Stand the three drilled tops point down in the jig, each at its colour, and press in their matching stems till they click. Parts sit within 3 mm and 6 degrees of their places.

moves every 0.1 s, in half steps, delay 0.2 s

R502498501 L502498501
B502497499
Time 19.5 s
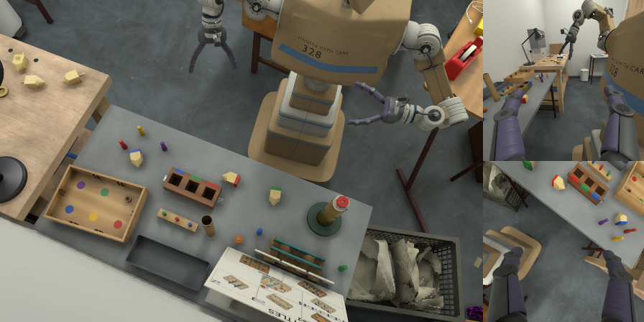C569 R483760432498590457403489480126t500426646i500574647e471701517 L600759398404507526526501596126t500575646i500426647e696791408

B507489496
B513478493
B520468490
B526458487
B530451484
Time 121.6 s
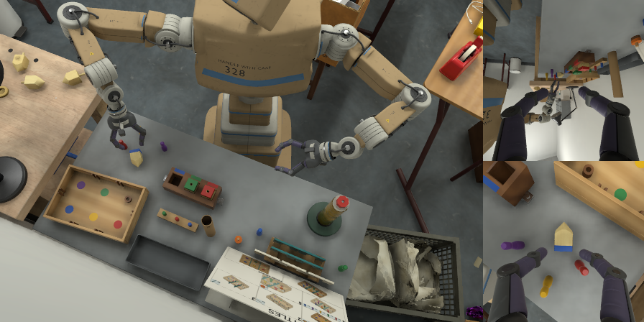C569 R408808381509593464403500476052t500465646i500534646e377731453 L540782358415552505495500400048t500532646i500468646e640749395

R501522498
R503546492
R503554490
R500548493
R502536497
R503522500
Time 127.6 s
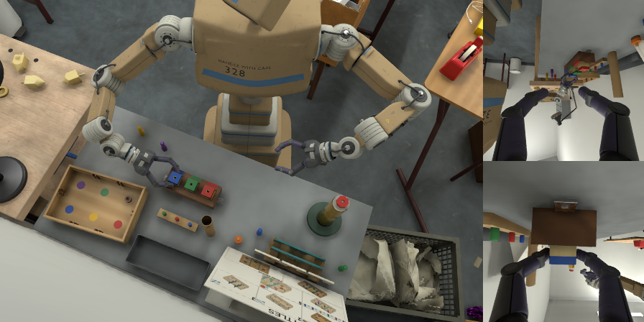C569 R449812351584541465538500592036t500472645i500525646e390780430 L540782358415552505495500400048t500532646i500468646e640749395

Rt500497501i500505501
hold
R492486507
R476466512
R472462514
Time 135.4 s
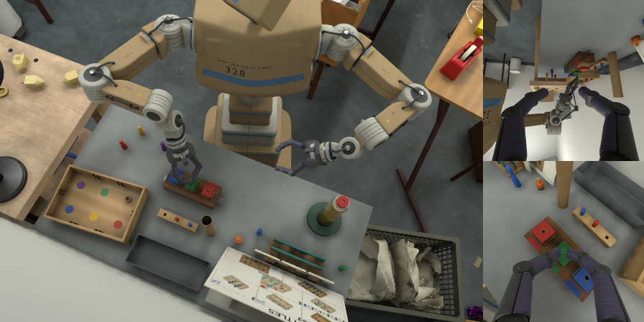C569 R465801346521582447407499462006t500489645i500512646e400736400 L540782358414552505495500400048t500532646i500468646e640749395

R500512503502500501500
hold
R500504503
hold
hold
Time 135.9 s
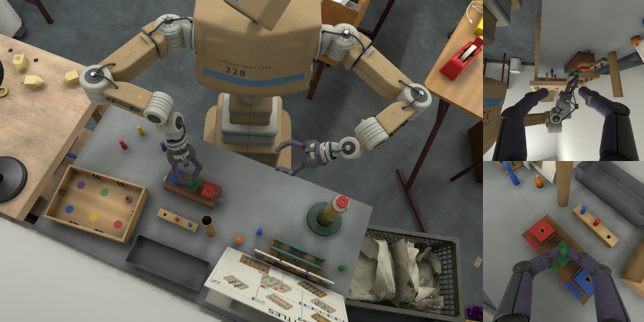C569 R465803345520583447407499463006t500489645i500512646e401737399 L540782358414552505495500400048t500532646i500468646e640749395

Rt500520489i500470483
Rt500526485i500463476
R499506502t500526484i500462475
R499508502
R499510504
R499514504t500525486
R499518504
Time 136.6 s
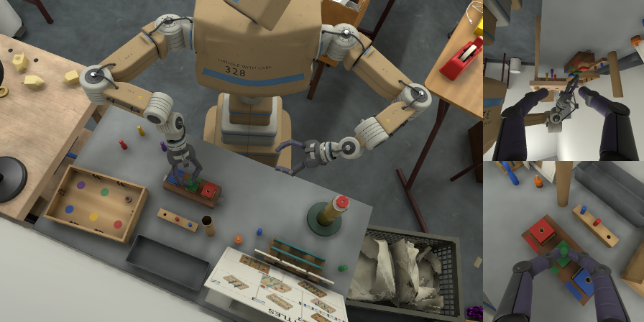C569 R465803345520583447407499463005t500490644i500511645e401738399 L540782358414552505495500400048t500532646i500468646e640749395

R499518504
R500512503
hold
R502506501
R502502501
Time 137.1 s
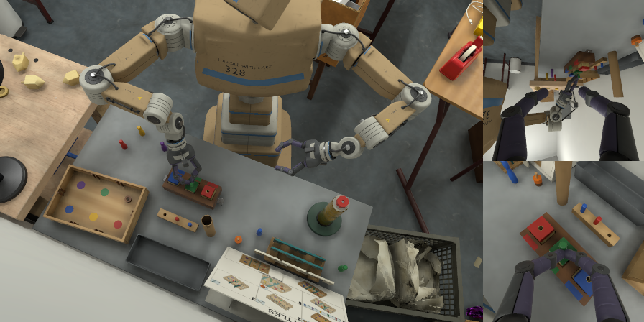C569 R464804346520582447407499463000t500494642i500507644e400739400 L540782358414552505495500400048t500532646i500468646e640749395

R503500500
hold
hold
Rt500517490i500470481
Rt500505497i500486492
Rt500490502i500506501
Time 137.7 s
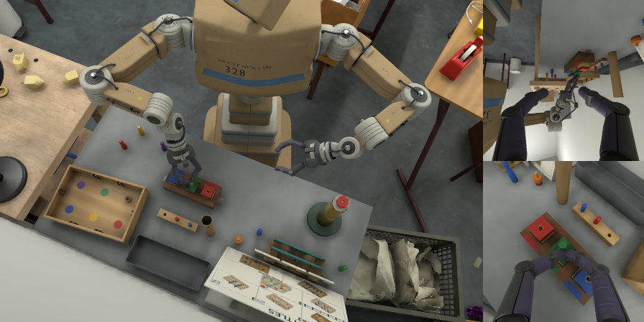C569 R464804346520583448407499463000t500494643i500507644e400738399 L540782358414552505495500400048t500532646i500468646e640749395

Rt500484503i500514502
Rt500482504i500517503
hold
Rt500497501i500505501
Rt500501500
R497484508i500499500
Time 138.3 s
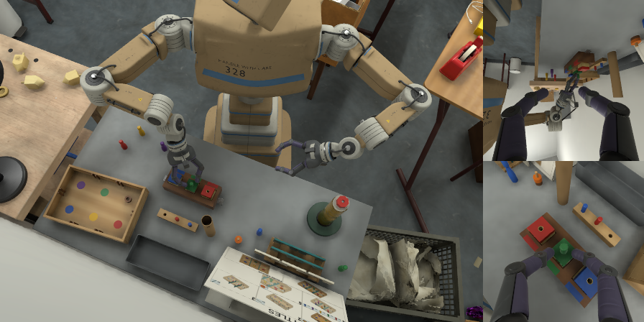C569 R465805345520583448407499462029t500476646i500522646e401739399 L540782358414552504495500400048t500532646i500468646e640749395

R495460516
R487436510500504500500t500501500
R476422492500512500500e499434514
R465440459503520500500e512432507
R463484425503524500500e521472488
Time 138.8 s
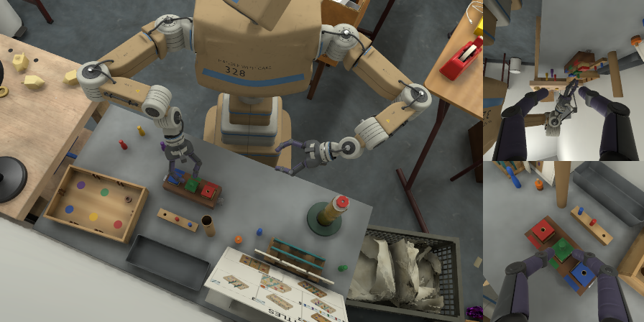C569 R461792345518583446405499467026t500478646i500521646e400730402 L540782358414552505495500400048t500532646i500468646e640749395

R466526405500524500500e530512470
R468554402500522500500e533536462
R476564418498518499500e531542465
R485564439497512500500
R493552462497508500500
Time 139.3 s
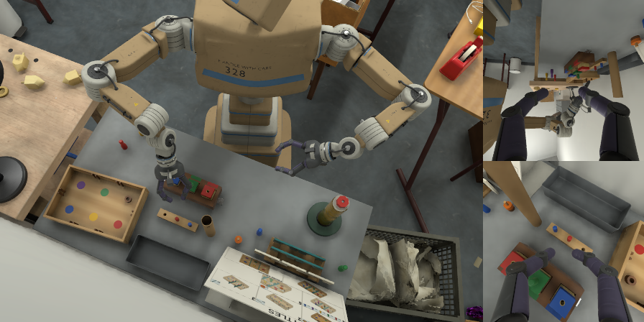C569 R454800324509584446401501484026t500479646i500521646e406731396 L540782358415552505495500400048t500532646i500468646e640749395

R499534482
R499516494
R500504500497500500500
hold
hold
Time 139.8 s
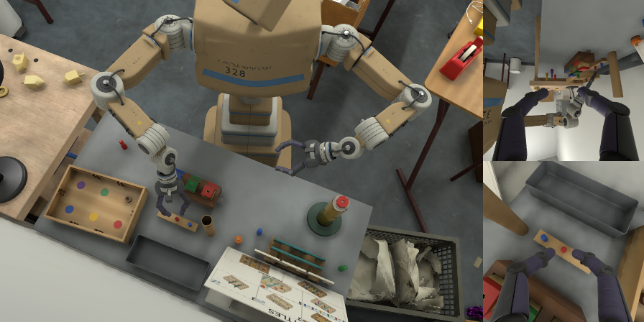C569 R453808318507583445401500488026t500479646i500521646e409736393 L540782358414552504495500400048t500532646i500468646e640749395

hold
R500520497
R499540492
R500542490
R499528494497500500500
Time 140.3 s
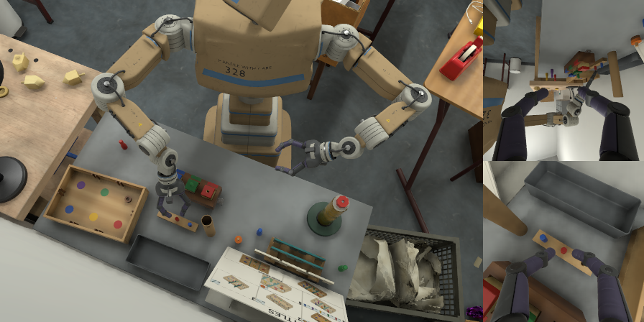C569 R453813317507583445401500488026t500479646i500521646e410739392 L540782358414552504495500400048t500532646i500468646e640749395

R500514500
hold
hold
hold
Rt500505500i500496500
hold
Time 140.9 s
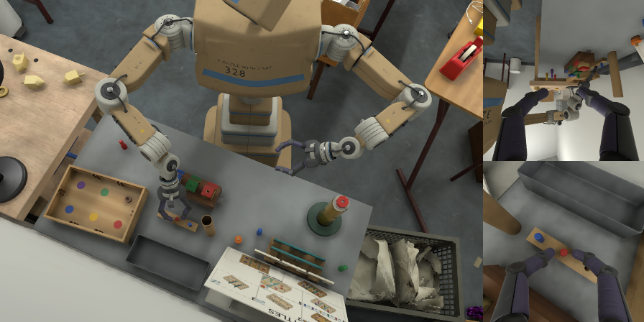C569 R453817316507583444401500488026t500479646i500521646e410741392 L540782358414552504495500400048t500532646i500468646e640749395

Rt500505500i500496500
Rt500505500i500496500
Rt500505500i500496500
Rt500505500i500496500
Rt500505500i500496500
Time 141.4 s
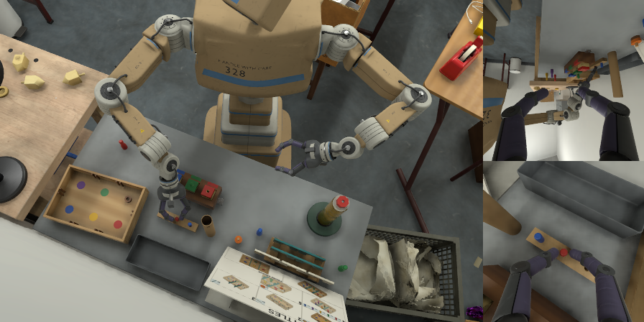C569 R453817316507583444401500488013t500486646i500516646e410741392 L540782358414552505495500400048t500532646i500468646e640749395

Rt500501500i500499500
Rt500506497i500492497
Rt500510495i500484493
Rt500513493i500480490
Ri500480491
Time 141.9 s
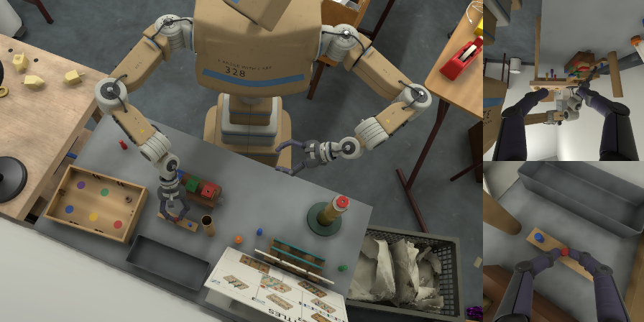C569 R453817316507583444401500488008t500489646i500514646e410741392 L540782358414552505495500400048t500532646i500468646e640749395

R502488501t500513494i500480491
R502472501i500480491
R504454505500498500500
R507440510500494500500
R522432521500490500500
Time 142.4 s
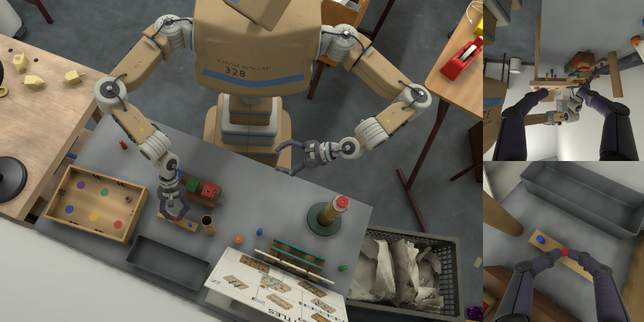C569 R453812316507583444401500487007t500490645i500513646e410739392 L540782358414552505495500400048t500532646i500468646e640749395

R538434536502486501500t500514494i500479491
R554444548503484500500
R564456555503482500500
R568468560500482500500
R569480561500482500500
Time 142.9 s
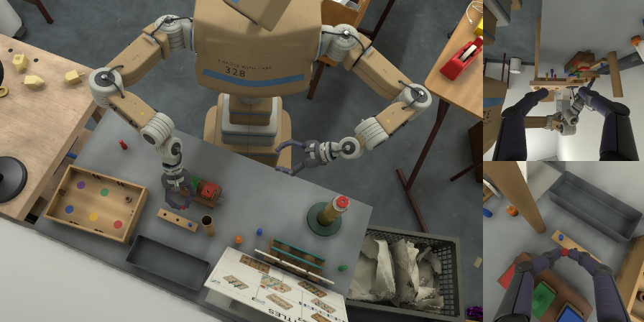C569 R464798326514583446403500475006t500490646i500513646e410730393 L540782358414552505495500400048t500532646i500468646e640749395

R564492558500482500500
R554504548500486500500
R538510533501490498500
R522512521
R507508510
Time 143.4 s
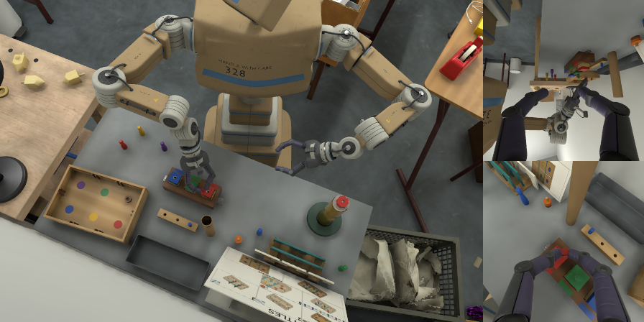C569 R479797338521583448407500462006t500490646i500513646e414729391 L540782358414552505495500400048t500532646i500468646e640749395

hold
hold
R499498502
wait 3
R499498502
R497498500
hold
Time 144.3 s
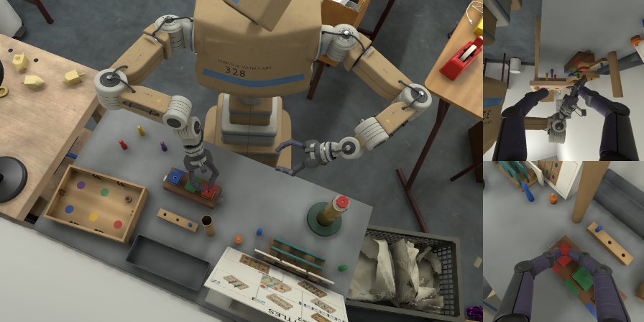C569 R479798339522583448408500462006t500490646i500513646e414729391 L540782358414552505495500400048t500532646i500468646e640749395

hold
hold
R499504504496500502500t500521488i500469482e507496498
R501510506495500504500t500526484i500462475e508498496
R501512506t500527484i500461475e502508497
R500512503i500461474
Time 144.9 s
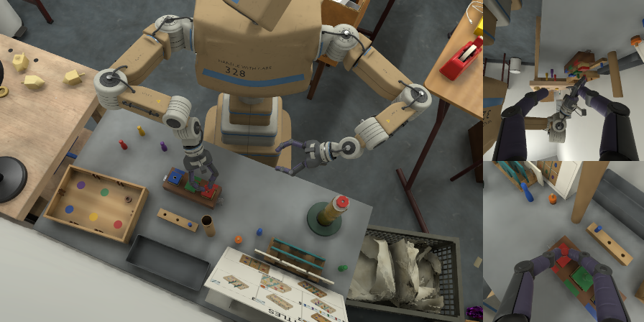C569 R479799339521582447408499462006t500490645i500513646e415729391 L540782358414552505495500400048t500532646i500468646e640749395

R500514503499500502500
R502514501500500503500
R502516501
R500520503503500502500
R498520503
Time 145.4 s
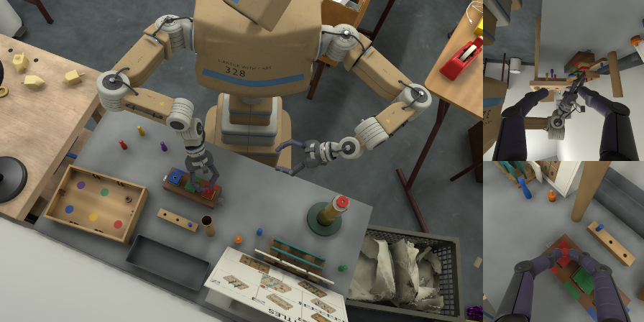C569 R480803339519582446408497462005t500491645i500513646e416731390 L540782358414552504495500400048t500532646i500468646e640749395

R496520505
Ri500465477
hold
R500506500
R501500498
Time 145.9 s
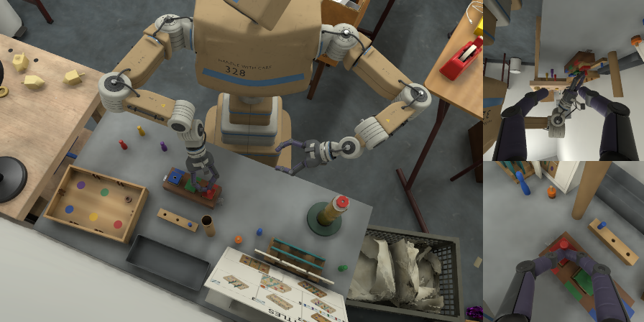C569 R480805339519582446408497462000t500495643i500508644e416732389 L540782358414552505495500400048t500532646i500468646e640749395

hold
R501500498
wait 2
Rt500519488i500470481
Rt500506496i500485492
Rt500490502i500505501
Rt500484503i500513503
Rt500482503i500516503
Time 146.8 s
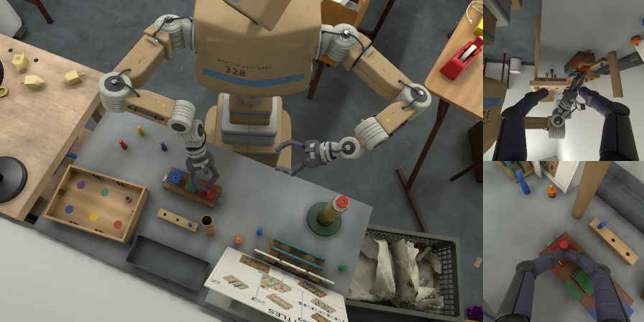C569 R479805339519583447408496462000t500494643i500508643e417732389 L540782358414552505495500400048t500532646i500468646e640749395

Rt500487502i500513503
Rt500496501i500505501
Rt500501500
R497484508i500499500
R494460515
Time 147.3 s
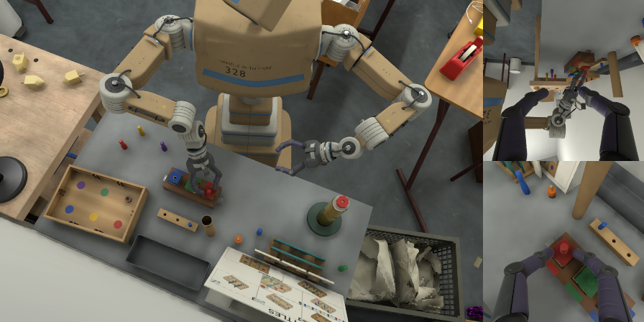C569 R480805339519583447408497462028t500477646i500522647e417732389 L540782358414552504495500400048t500532646i500468646e640749395

R484436511500504500500
R469420495500512500500
R456440465501520498500
R451484431502524497500
R451528411502524497500
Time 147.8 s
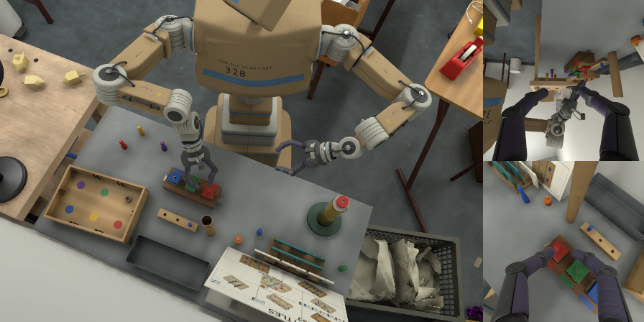C569 R474791337515583446405497469026t500478646i500521647e414724392 L540782358414552504495500400048t500532646i500468646e640749395

R456554408500522497500
R467564421498518499500
R478564439496514499500
R489550462496508499500
R494532481
